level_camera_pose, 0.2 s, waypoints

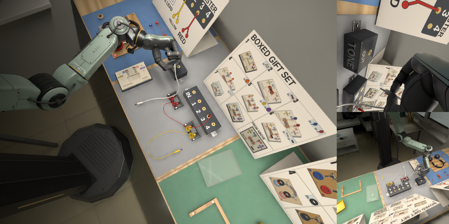R 34 619 382, 52 31 -79, 83 4 56, 0, tips 23 42 129, 25 64 131, 8 54 76, -14 51 68. Camera 1532, 0 96 29, 100 0 0
R508655345552531421583504556000t500500500i500500500m500500500r500500500

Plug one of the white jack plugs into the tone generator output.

R512661354555534424580505560000t501506497i501494496r500500501
